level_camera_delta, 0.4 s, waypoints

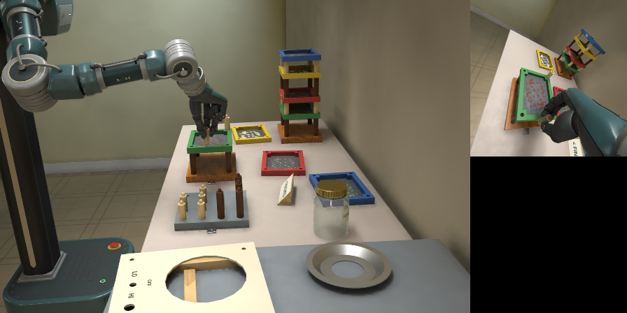R -89 331 1137, 0 100 0, 49 0 87, 6, tips 15 37 124, 24 58 126, 6 58 125, -10 41 57, -22 41 51. Base. Camera 469, -1 33 94, 100 4 0

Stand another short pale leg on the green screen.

R473493596501476500494t504522491i497487495m499489495r499501500l500500500 B500500500
